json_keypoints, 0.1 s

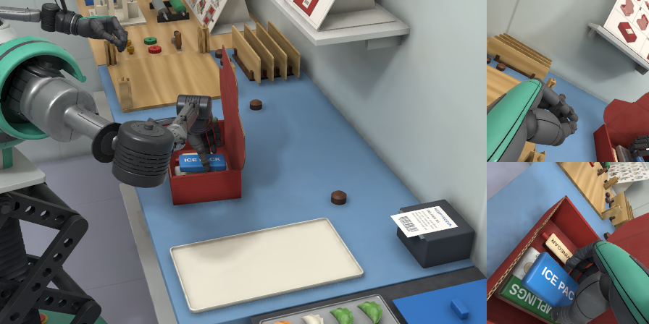R 427 -232 70, 18 -11 -98, 49 87 0, 51, tips 13 5 124, 21 70 125, 4 70 126, -13 67 121, -27 67 109. L 482 212 213, 1 -95 -31, -100 1 -7, 0, tips 15 -41 124, 21 -51 126, 4 -49 125, -13 -51 122, -28 -53 109. Base. Camera -424 -1422 975, 54 66 -53, 77 -64 -1
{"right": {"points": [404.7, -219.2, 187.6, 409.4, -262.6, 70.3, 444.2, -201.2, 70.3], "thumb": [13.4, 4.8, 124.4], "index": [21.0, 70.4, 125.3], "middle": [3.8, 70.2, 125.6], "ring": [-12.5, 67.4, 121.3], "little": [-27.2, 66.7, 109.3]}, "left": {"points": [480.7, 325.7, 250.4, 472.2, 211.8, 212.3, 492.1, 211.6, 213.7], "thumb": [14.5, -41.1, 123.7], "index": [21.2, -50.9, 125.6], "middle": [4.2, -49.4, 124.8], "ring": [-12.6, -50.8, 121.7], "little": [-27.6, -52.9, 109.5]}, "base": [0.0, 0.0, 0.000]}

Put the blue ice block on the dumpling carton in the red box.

{"right": {"points": [404.2, -221.3, 170.1, 413.5, -258.2, 52.9, 441.1, -209.5, 53.1], "thumb": [13.4, 18.7, 124.4], "index": [20.8, 63.1, 123.8], "middle": [3.8, 66.1, 124.5], "ring": [-12.3, 65.5, 120.8], "little": [-27.2, 66.5, 109.2]}, "left": {"points": [480.1, 325.6, 250.7, 471.5, 211.7, 212.7, 491.4, 211.5, 214.0], "thumb": [15.6, -43.4, 123.1], "index": [20.9, -48.8, 124.8], "middle": [4.3, -48.9, 124.4], "ring": [-12.6, -51.0, 121.7], "little": [-27.5, -53.7, 109.4]}, "base": [0.1, -0.1, 0.000]}
